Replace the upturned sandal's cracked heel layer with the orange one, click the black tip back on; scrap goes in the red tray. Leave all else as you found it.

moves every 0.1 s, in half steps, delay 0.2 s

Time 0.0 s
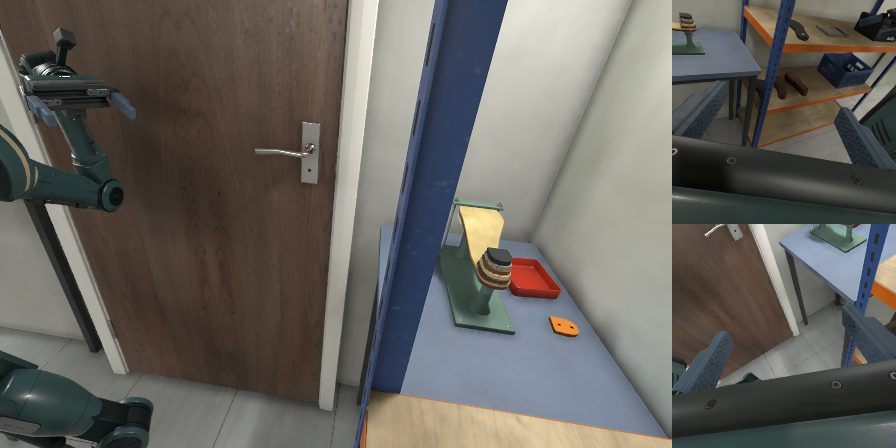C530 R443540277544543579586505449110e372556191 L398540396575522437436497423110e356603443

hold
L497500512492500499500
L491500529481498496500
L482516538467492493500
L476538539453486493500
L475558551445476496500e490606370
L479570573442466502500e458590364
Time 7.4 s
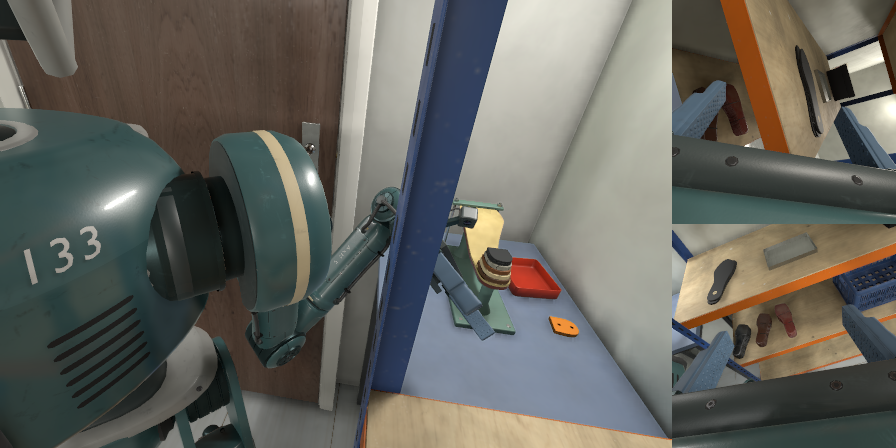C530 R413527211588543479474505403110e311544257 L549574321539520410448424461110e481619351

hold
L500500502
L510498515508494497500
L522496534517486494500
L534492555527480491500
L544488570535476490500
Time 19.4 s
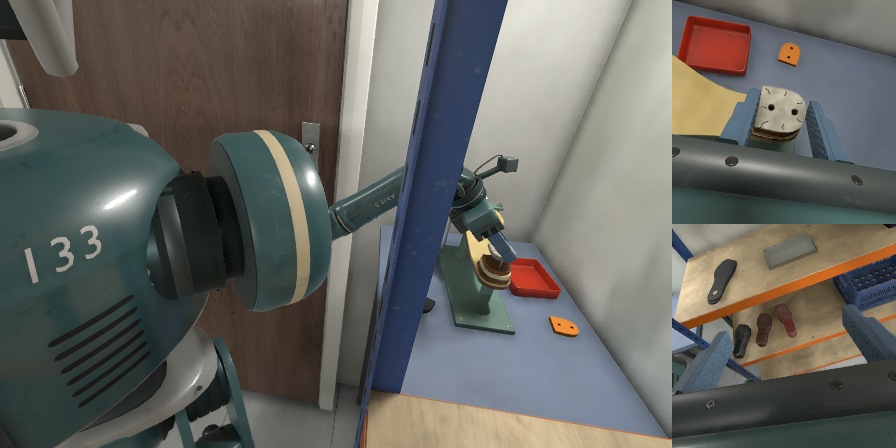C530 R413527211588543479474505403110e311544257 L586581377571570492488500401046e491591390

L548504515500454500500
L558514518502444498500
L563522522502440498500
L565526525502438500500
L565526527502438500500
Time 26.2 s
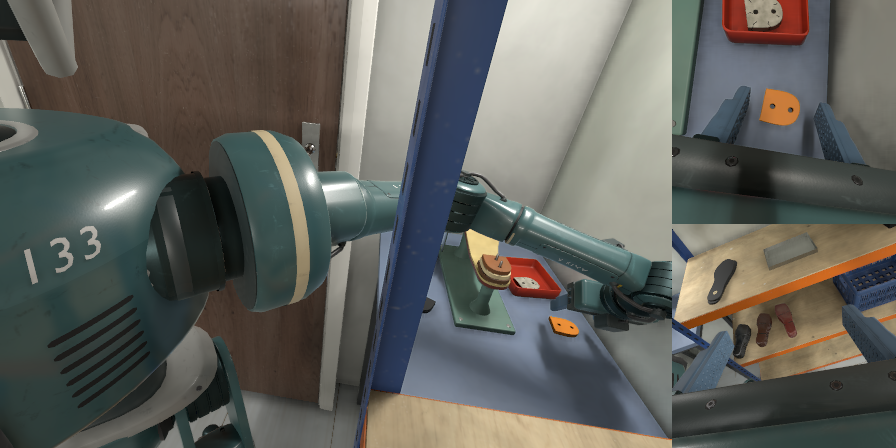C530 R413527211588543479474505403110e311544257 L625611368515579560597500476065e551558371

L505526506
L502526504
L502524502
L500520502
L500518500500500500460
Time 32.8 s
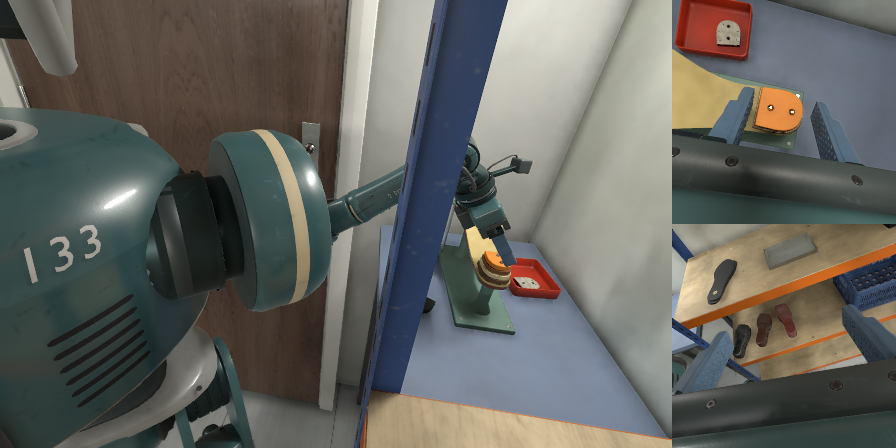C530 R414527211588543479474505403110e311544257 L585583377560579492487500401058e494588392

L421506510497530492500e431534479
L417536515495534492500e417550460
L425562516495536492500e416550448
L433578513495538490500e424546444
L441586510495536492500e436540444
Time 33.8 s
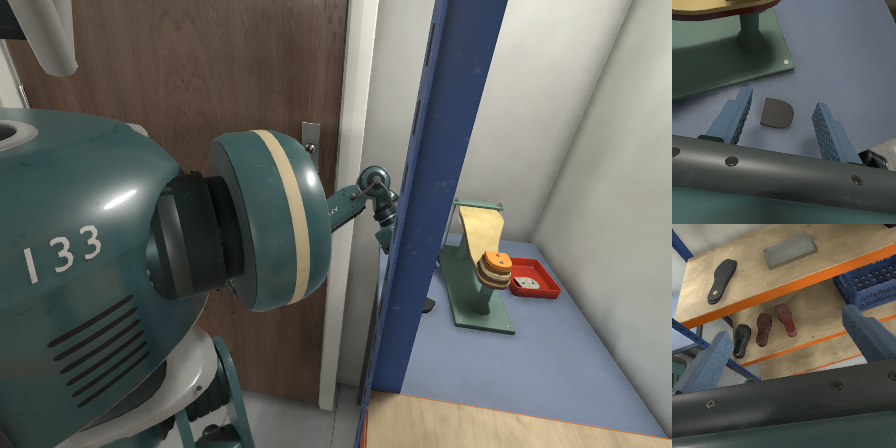C530 R413527211588543479474505403110e311544257 L554607382557569456440499420061e465603374

hold
hold
hold
L506510497
L511522493
L513528491e508514485
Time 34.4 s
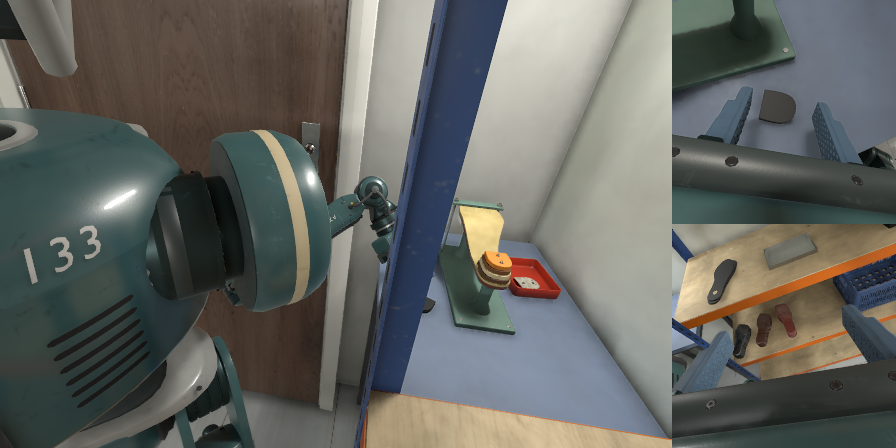C530 R413527211588543479474505403110e311544257 L553611382557569456439499421061e463605372

L511526491e506514485
L508524495e503510488
L502522498
L500522498
L500518498500500500460
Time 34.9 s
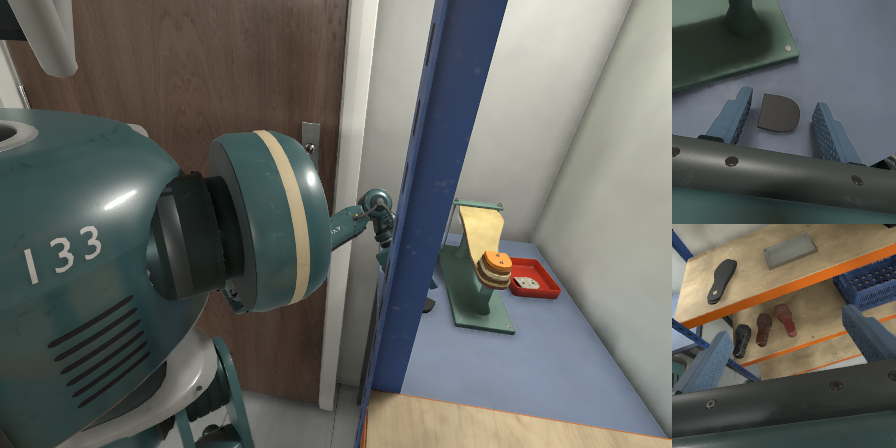C530 R413527211588543479474505403110e311544257 L556618380557569456439500421061e465608368

L502510500500500500460
L502504500500500500460
L502500500502500500460
L500500500500500500490
L500500500500500500490
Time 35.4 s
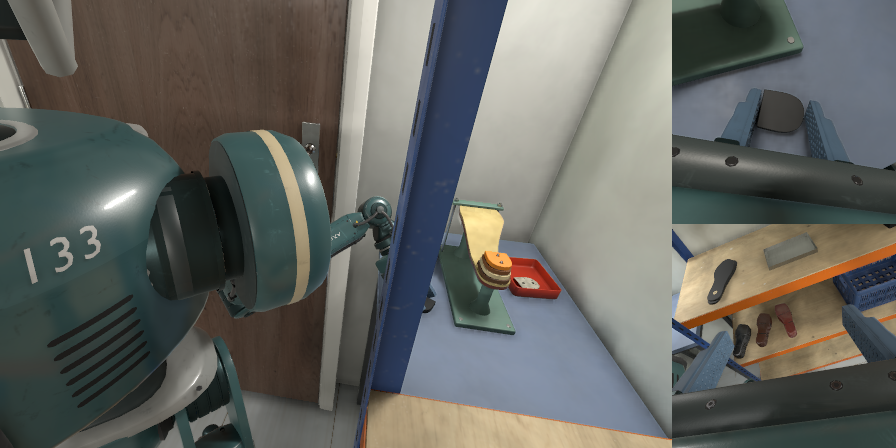C530 R413527211588543479474505403110e311544257 L557621380557569456439500421043e465608367

L500500500500500500490
hold
hold
L500482500
L500464500
L504454502500496500500
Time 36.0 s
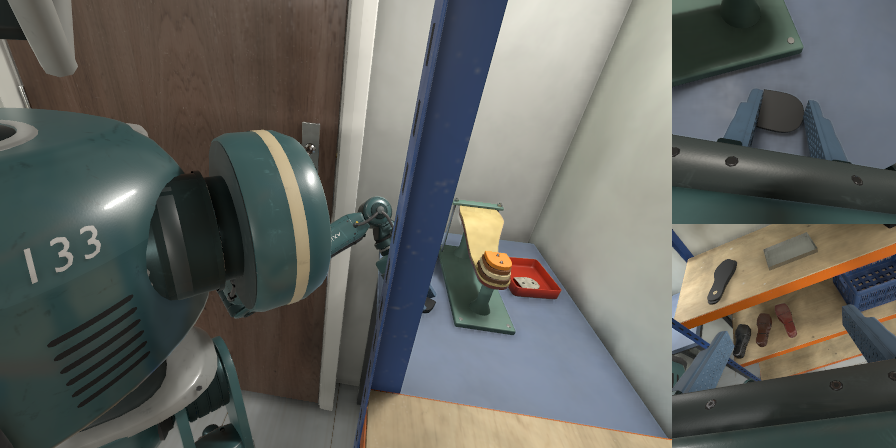C530 R413527211588543479474505403110e311544257 L557621380557570456439500421042e465608368

L510446501500490500500e512494515
L518434500500480500500e518496516
L524422501500472498500e520492522
L532408501502466498500e529484531
L536402498500464500500e542476540
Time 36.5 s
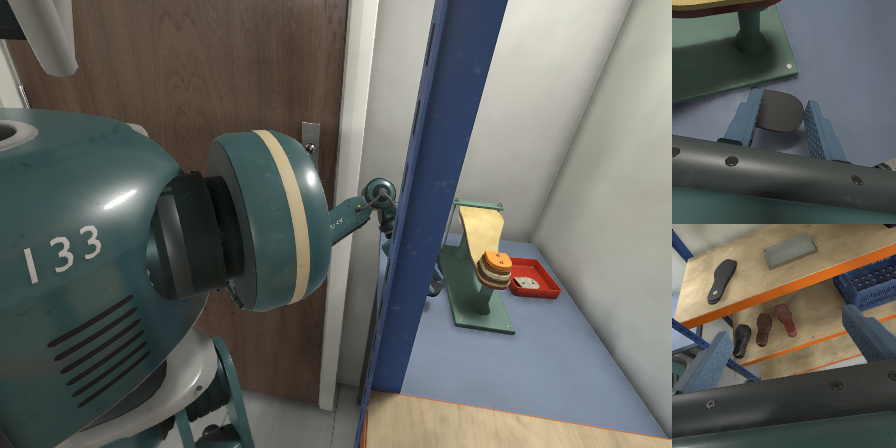C530 R414527211588543479474505403110e311544257 L559608380560570461445499416042e467606372

L540404496500464500500e553470547
L544412495500466498500e561466548
L544430495500470498500
L538452496500476500500
L526478497500486500500
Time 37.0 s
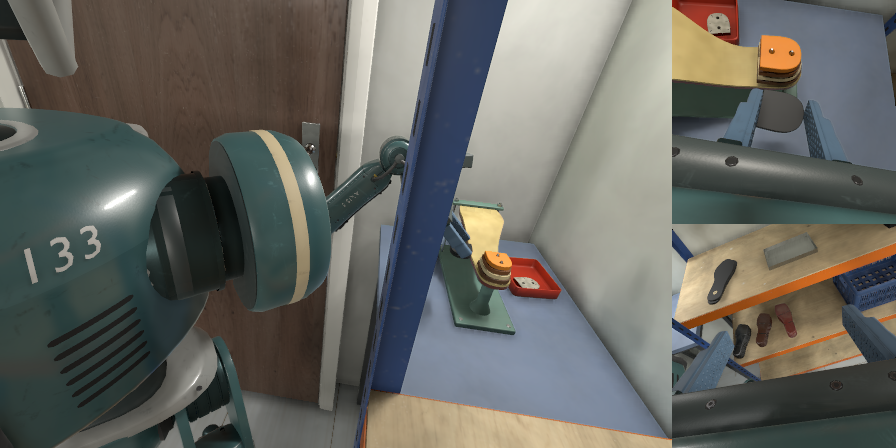C530 R413527211588543479474505403110e311544257 L570580379570569484477500403042e482597385

L512498501500494500500
L504504502
hold
hold
hold
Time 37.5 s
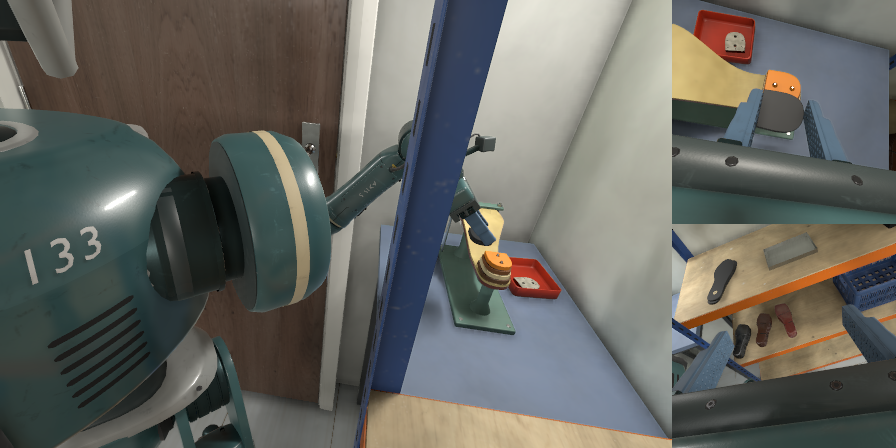C530 R413527211588543479474505403110e311544257 L574576379571570490486500401042e486595387

L514506497
L532512495500498500500
L542518494
L544520493500500498500
L532516495
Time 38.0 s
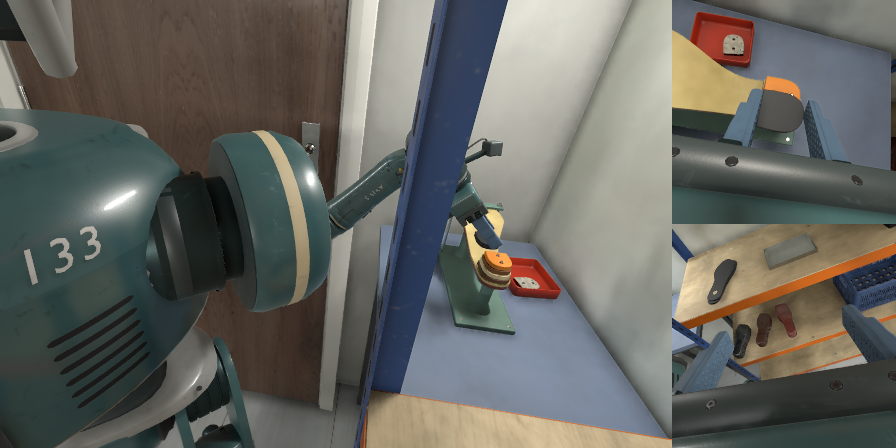C530 R413527211588543479474505403110e311544257 L579578378571570491487500401042e488595387

L520512496
L510514499
L504516500
L502514500
L500512500
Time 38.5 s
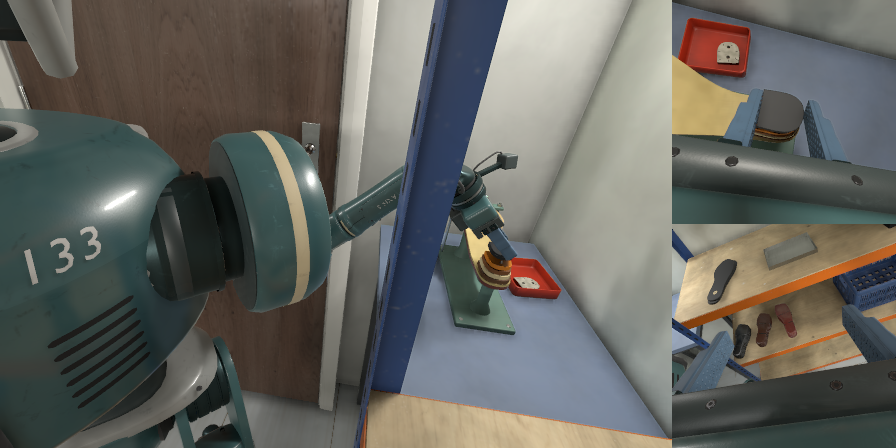C530 R413527211588543479474505403110e311544257 L585583377572569490487500401042e491596386

L500514500
L500514500500500502500
hold
hold
hold
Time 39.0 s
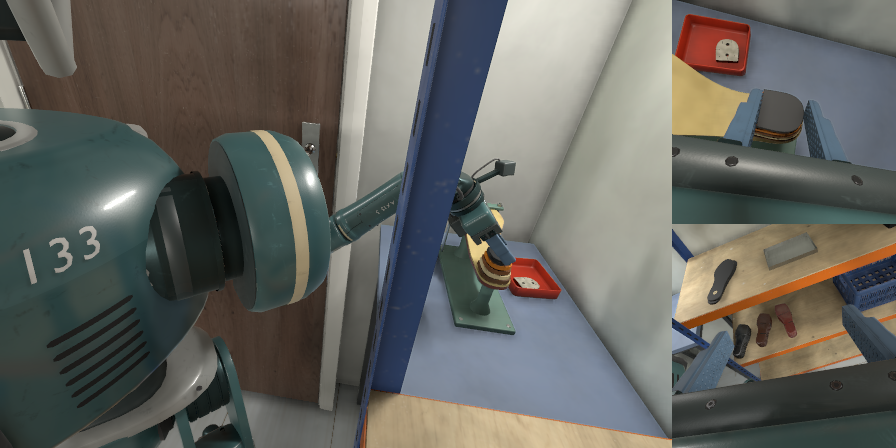C530 R413527211588543479474505403110e311544257 L586585377572569491487500401042e490598385

L500516500500500504500
L500522500
L500530500501500506500
L500534500501500510500
L500536500
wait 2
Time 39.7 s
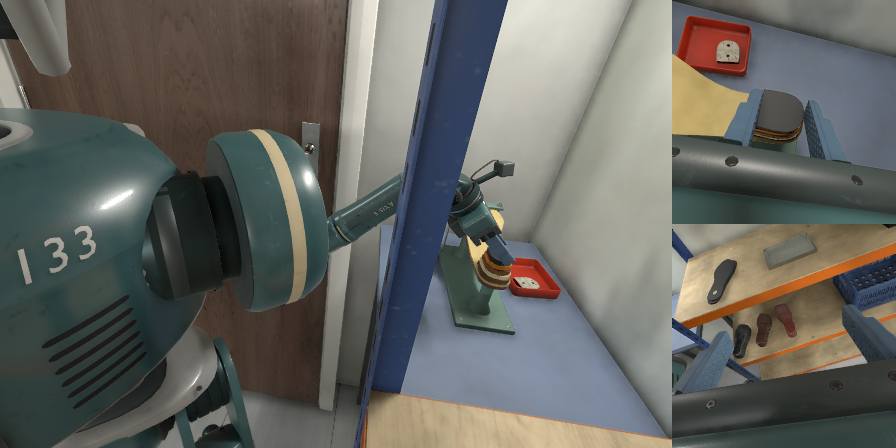C530 R413527211588543479474505403110e311544257 L585585377572568491487500401042e489598385

L500524498501500508500
L500514498501500506500
L500506498500500504500
L500498498500500500500
L500496498
hold
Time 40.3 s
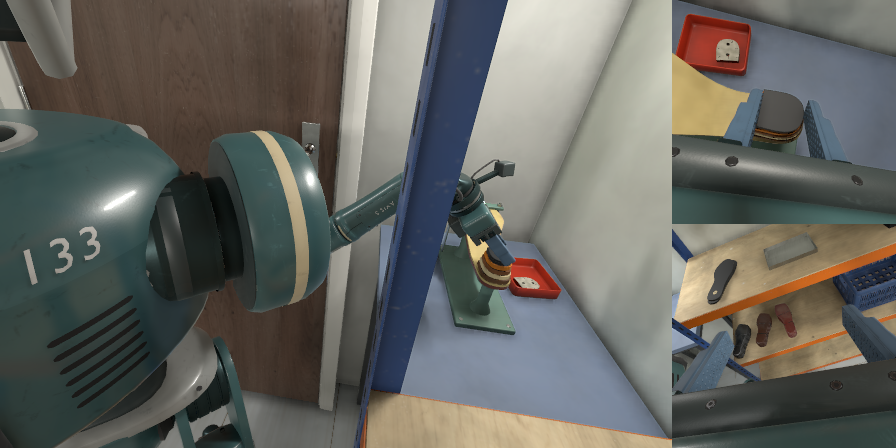C530 R413527211588543479474505403110e311544257 L586586377572569491487500401042e490598385

hold
L500500500500500500500
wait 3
L500500500500500500520
hold
L500500500
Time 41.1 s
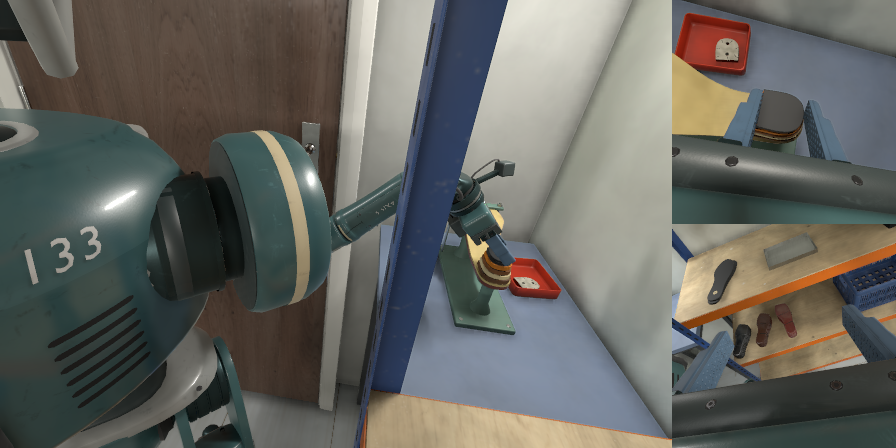C530 R413527211588543479474505403110e311544257 L586585377572569490487499401043e490598385

hold
L500494500502500500500
L500480500
L496466500
L488460501
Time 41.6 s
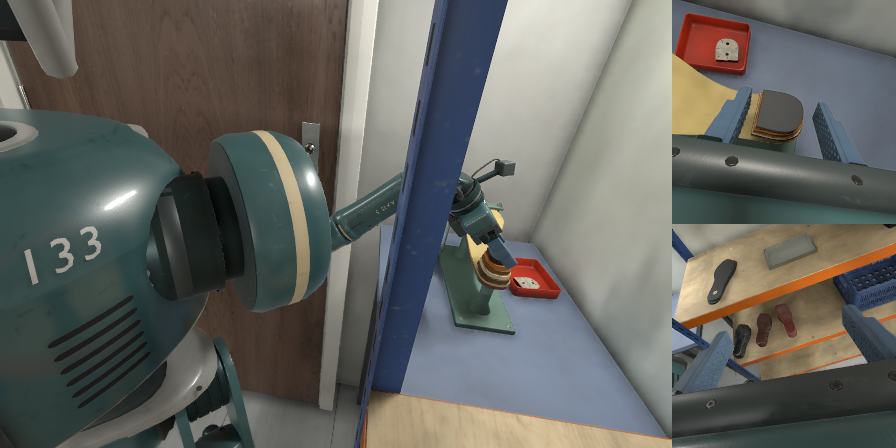C530 R413527211588543479474505403110e311544257 L586584377572569491487500401062e491597386

L478456502
L464452504
L454452507
L452456507
L458464506
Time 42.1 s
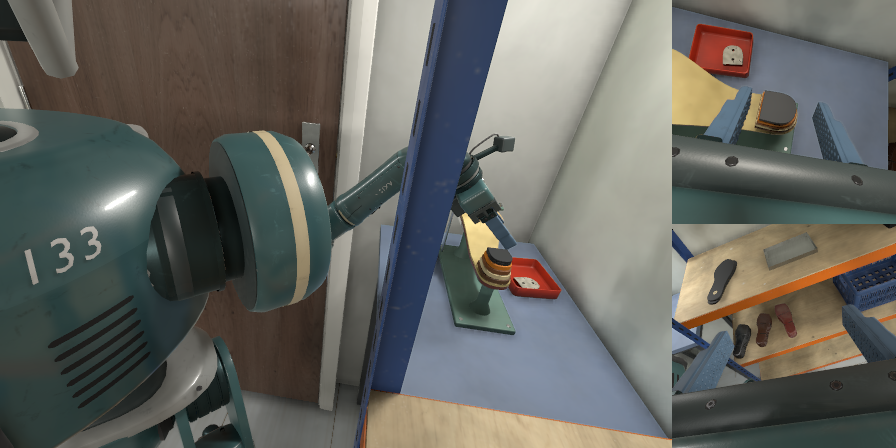C530 R414527211588543479474505403110e311544257 L581574378572569491487500401062e492593389

L470474503
L482484502
hold
hold
hold
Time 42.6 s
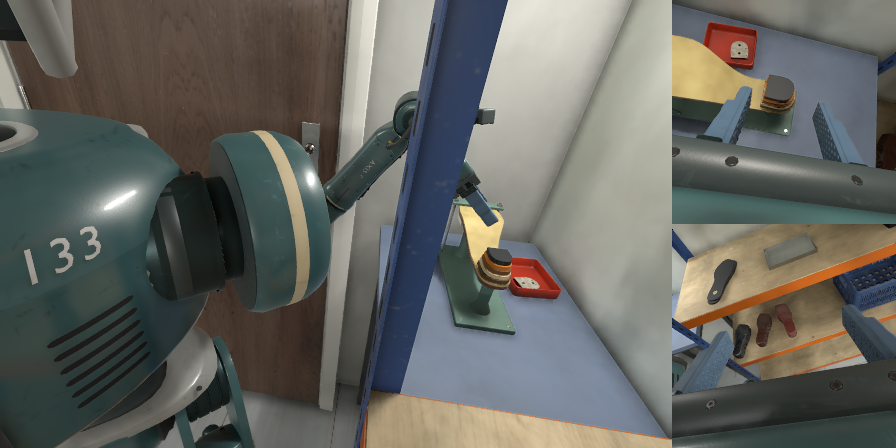C530 R413527211588543479474505403110e311544257 L571565379572569491487500401062e489589392

hold
hold
hold
hold
hold
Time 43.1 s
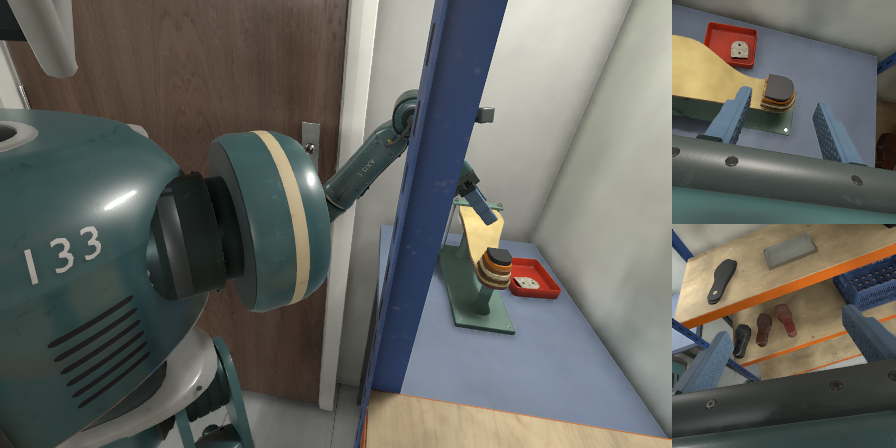C530 R413527211588543479474505403110e311544257 L571565379572569491487500401062e489589392

hold
hold
hold
hold
hold
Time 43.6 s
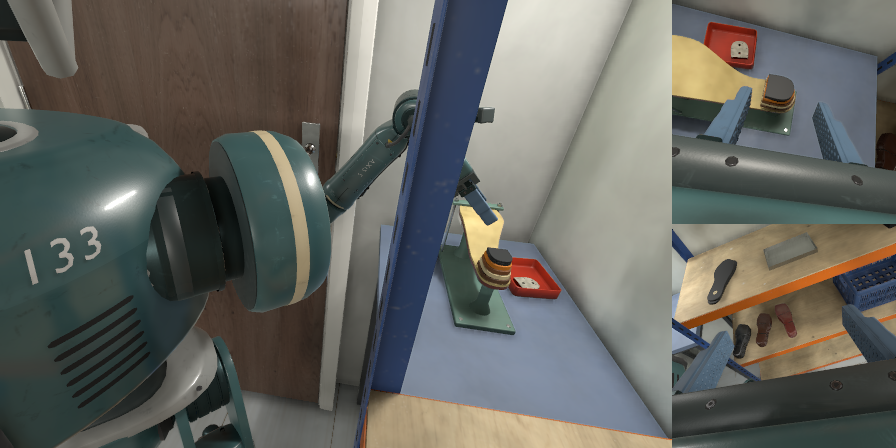C530 R413527211588543479474505403110e311544257 L571565379572569491487500401062e489589392

done
